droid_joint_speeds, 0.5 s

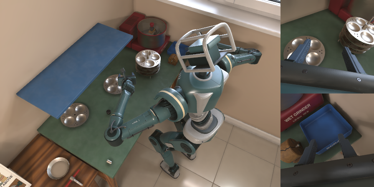R joints 116 117 -128 132 -134 44 39, 389 -443 101, 75 -6 -65, -12 -99 -5, 51. L joints 57 74 -63 135 -134 37 40, 460 164 190, 71 -53 -46, -60 -80 1, 76. Torso joints 329. Base. Camera -276 743 1242, 43 -41 -80, -70 -72 0

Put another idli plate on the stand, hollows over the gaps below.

[-0.02, 0.01, 0.04, 0.01, 0.02, 0.02, -0.02, 0.54, -0.16, 0.84, -0.29, -0.22, -0.12, -1.10, 0.56, 0.12, 0.000, 0.000, 0.000, 0.000]
